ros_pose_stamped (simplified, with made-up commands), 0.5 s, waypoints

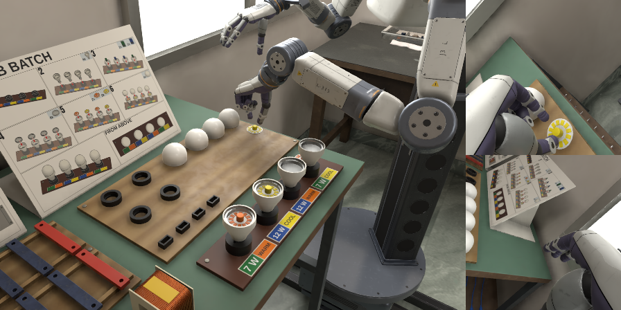R 464 -83 988, 30 16 -94, 83 44 34, 96, tips 15 -12 123, 21 106 124, 4 106 125, -13 107 122, -28 104 102. L 434 127 868, -1 0 -100, -69 73 0, 10, tips 15 -29 124, 15 -65 126, 6 -43 74, -10 -40 66, -22 -39 59. Base. Camera 489 1061 1358, 0 -84 -55, -100 -1 1
right_pose: {position: {x: 0.4643, y: -0.0832, z: 0.9879}, orientation: {x: 0.507, y: 0.845, z: 0.146, w: 0.089}}
right_gripper: {position: 0.0960}
right_thumb: {thumb_x: 0.0150, thumb_y: -0.0121, thumb_z: 0.1231}
right_index: {index_x: 0.0211, index_y: 0.1057, index_z: 0.1242}
right_middle: {middle_x: 0.0040, middle_y: 0.1063, middle_z: 0.1253}
right_ring: {ring_x: -0.0125, ring_y: 0.1067, ring_z: 0.1216}
right_little: {little_x: -0.0281, little_y: 0.1044, little_z: 0.1022}
left_pose: {position: {x: 0.4341, y: 0.1272, z: 0.8682}, orientation: {x: 0.370, y: -0.929, z: -0.001, w: 0.004}}
left_gripper: {position: 0.0101}
left_thumb: {thumb_x: 0.0148, thumb_y: -0.0289, thumb_z: 0.1244}
left_index: {index_x: 0.0153, index_y: -0.0648, index_z: 0.1258}
left_middle: {middle_x: 0.0065, middle_y: -0.0432, middle_z: 0.0741}
left_ring: {ring_x: -0.0098, ring_y: -0.0400, ring_z: 0.0661}
left_little: {little_x: -0.0215, little_y: -0.0387, little_z: 0.0594}
base: {forward: 0.0000, left: 0.0000, turn_left: 0.000}

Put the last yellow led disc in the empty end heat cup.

right_pose: {position: {x: 0.4641, y: -0.0830, z: 0.9879}, orientation: {x: 0.507, y: 0.845, z: 0.146, w: 0.089}}
right_thumb: {thumb_x: 0.0149, thumb_y: -0.0120, thumb_z: 0.1231}
left_pose: {position: {x: 0.4340, y: 0.1272, z: 0.8451}, orientation: {x: 0.370, y: -0.929, z: 0.001, w: 0.000}}
left_gripper: {position: 0.0100}
left_thumb: {thumb_x: 0.0150, thumb_y: -0.0292, thumb_z: 0.1244}
left_index: {index_x: 0.0152, index_y: -0.0645, index_z: 0.1258}
left_middle: {middle_x: 0.0064, middle_y: -0.0432, middle_z: 0.0742}
left_ring: {ring_x: -0.0098, ring_y: -0.0400, ring_z: 0.0652}
left_little: {little_x: -0.0216, little_y: -0.0389, little_z: 0.0594}
base: {forward: 0.0001, left: -0.0001, turn_left: 0.000}
